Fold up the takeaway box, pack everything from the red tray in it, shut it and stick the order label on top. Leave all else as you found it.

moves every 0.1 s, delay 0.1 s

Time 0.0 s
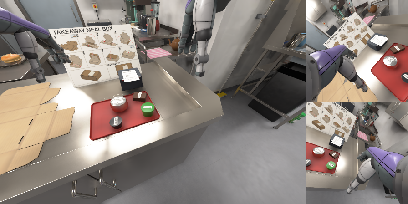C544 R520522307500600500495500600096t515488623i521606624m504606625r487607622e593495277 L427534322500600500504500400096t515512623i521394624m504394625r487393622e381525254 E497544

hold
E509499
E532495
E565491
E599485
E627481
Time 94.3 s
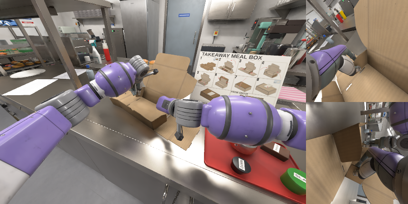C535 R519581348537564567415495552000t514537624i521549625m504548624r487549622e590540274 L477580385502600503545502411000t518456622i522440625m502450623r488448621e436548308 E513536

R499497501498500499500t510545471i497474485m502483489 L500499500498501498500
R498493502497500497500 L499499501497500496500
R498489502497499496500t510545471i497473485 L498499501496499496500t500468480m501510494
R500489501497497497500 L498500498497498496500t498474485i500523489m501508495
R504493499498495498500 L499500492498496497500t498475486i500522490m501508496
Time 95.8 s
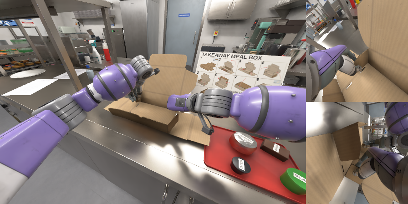C535 R528577346522565573404502527000t515538624i521550625m504548625r487549622e601531264 L478580370508600500568495427000t521455622i521442625m504451623r488448621e433551307 E513536

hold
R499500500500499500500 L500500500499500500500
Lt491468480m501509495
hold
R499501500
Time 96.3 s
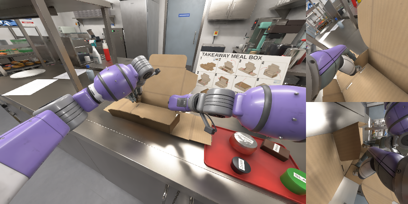C535 R528577346520565573403502525000t515538624i521550625m504548625r487549622e602530264 L478580369507600500569495428000t520455622i521442625m503451623r488448621e434551306 E513536

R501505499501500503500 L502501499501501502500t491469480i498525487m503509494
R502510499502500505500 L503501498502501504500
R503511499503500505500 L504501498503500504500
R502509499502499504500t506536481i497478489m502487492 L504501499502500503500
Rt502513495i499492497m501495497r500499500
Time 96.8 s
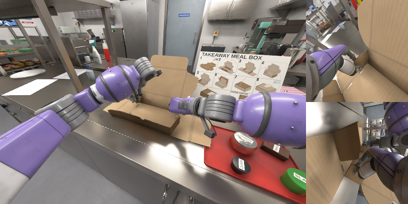C535 R529580346517565574403497525000t515538624i521550625m504548625r487549622e603535262 L478580368503600502569500428000t520455622i521442625m502451622r488448621e434551307 E513536

Rt500499500i500501500m500501500r500501500 L501500500500501501500
Rr500502500
Rt501500500i500502500m500502500r500503500 L501500500
Rt501500499i500504500m500503500r500503500
Rt501498499i500511501m500508500r500507500 Li499526487m503510494
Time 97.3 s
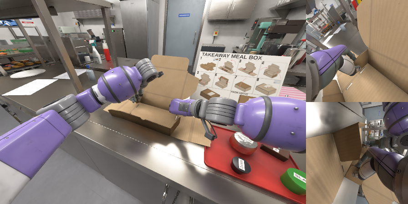C535 R529581345516564575403495524001t514533625i521549625m504550625r487551622e604536261 L479580368501600503569502428000t520455622i521442625m502451622r488448621e435551307 E513536

Rt501492499i500519499m500513500r501509499
Rt501488500i500520498m500515501r501513500 Lt491471482i499524488
Rt500491501i500512499m500512501r500509499 Lt488478488i500520491m502508496
Rt500497501i500504501r500509500 Lt488479489i500519492
Rt500502500i500499501 Lt488477487i498518492
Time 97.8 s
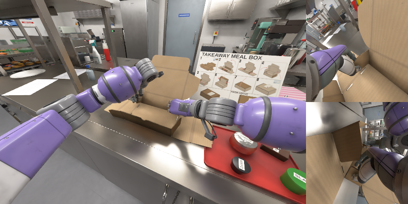C535 R529581346515564575403495524031t515522624i521570625m504567625r488564622e604537261 L479580368501600503569502427000t519456622i522442625m503450623r488448621e435551307 E513536

Lt490471483m503511493
Rt500503500 Lt492467480i496519490m503513492
R500497499 Lt490474486i497517492
R496481492 Lt490479488i500516492m504513492
R494465484499501501500t499500500 Li502517492m503512493
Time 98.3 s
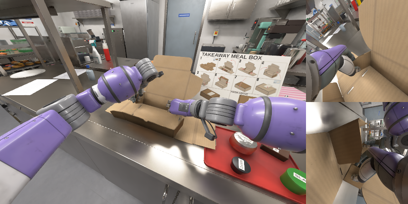C535 R529581345516564575403495524030t515524625i521569626m504569625r488569622e604536261 L479580368501600503569501427000t515456622i518443624m502448624r488448621e435551307 E513536

R501463481494503502500 Lt492476487
R512472482488505503500t500499500 L500501500501500499500t492477488m503513493
R519479484484507504500 L499505499506500497500t492478488m504513492
R519481485483507505500 L498509498512500494500m502511494
R519486488483507506500 L498512495515501493500t494474486i502518491m500510494
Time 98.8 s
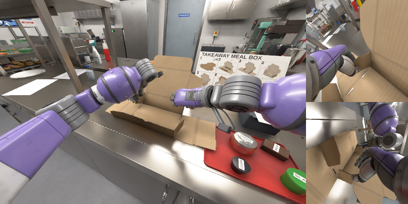C535 R532566337517575564405495531030t515524625i521569626m504569625r488570622e607524256 L479581368503600506569502428000t514457623i518444624m505447624r488448621e434552306 E513536

R520492490484506508500t500501500 L499514493515501493500t496470483i502521490m501513492
R520499493485505510500 L500514492514500493500t497467480i502523488m500514491
R521501494486505511500e508502487 L501513492513500493500t497468481i501522489m499515492e481513488
R520503494486506512500e508503487 L500509495508500496500i499521489m500516491
R520503493486506512500 Li500522489m501517490
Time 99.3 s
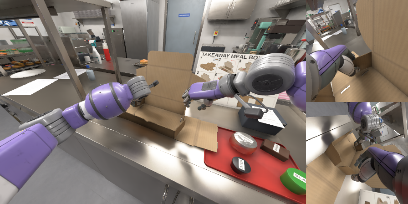C535 R541563331511590542409492542030t515524625i521569626m504569625r488570622e611521249 L478585366514595529569512429000t514456622i520444624m504446625r488448621e423560300 E513536

R521505494485505512500 L501503500500500500500
R521504494486505511500 L502502500i499521489
R520504494486505511500
R518503494487505510500
R512502497491503507500
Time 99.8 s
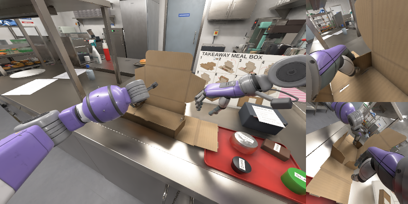C535 R551564326493598516417485554030t515525625i521569626m504569625r488570622e615524244 L478585366516593534570514430000t514456622i519444624m506446625r488448621e422561300 E513536

R505501499
L501503500
hold
R500501500t500498500i500502500m500502500r500502500
R503504500501498500500t500497500i500503500m500503500r500503500
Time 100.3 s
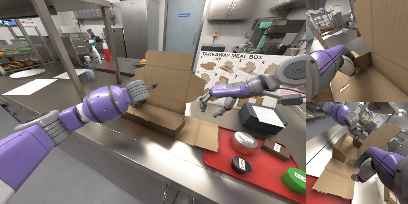C535 R554565324487599509420484557030t515525625i521569626m504569625r488570622e615526243 L478585366516593534570514430000t514456622i519444624m506446625r488448621e422561300 E513536

R506507500501495501500t500498500i500502500m500502500
R508508500501493502500t500496500i500503500m500503500r500504500 Lt497469482i501522489m500518489
R507508500500493502500t500498500i500502500m500502500r500502500
R507509500500493501500t500495500i500505500m500505500r500504500
R507509499501493501500t500498500i500501500m500501500r500501500 Lm502519488
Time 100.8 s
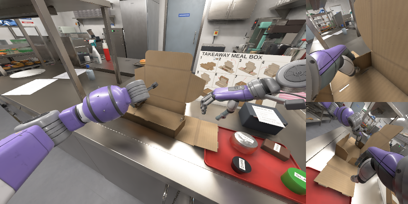C535 R557568324484598509415482549038t515520625i521574626m504574625r488574622e616529243 L478585366516593534570514430000t514456622i519444624m503446625r488448621e422561300 E513536

R507508499501493502500t500494500i500505500m500505500r500505500
R508509499500494502500t500498500i500501500m500501500r500502500
R508508500501493501500t500494500i500506500m500506500r500506500
R507509500501493501500t500499500i500502500m500501500r500501500e499503502
R507508500501493502500t500494500i500506500m500506500r500506500
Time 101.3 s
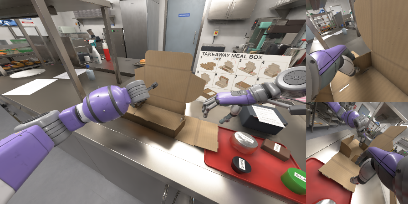C535 R561572323480598509410479538051t515514625i521579626m504580626r488580622e616533243 L478585366516593534570514430000t514456622i519444624m504446625r488448621e422561300 E513536

R507509500500493502500t500498500i500501500m500502500r500501500
R507509500500494501500t500494500i500506500m500506500r500506500
R507511500500494501500t500498500i500502500m500502500r500502500 Lt498469482i500521489m502519487
R503523501501495502500t500494500i500506500m500506500r500506500
R497534502
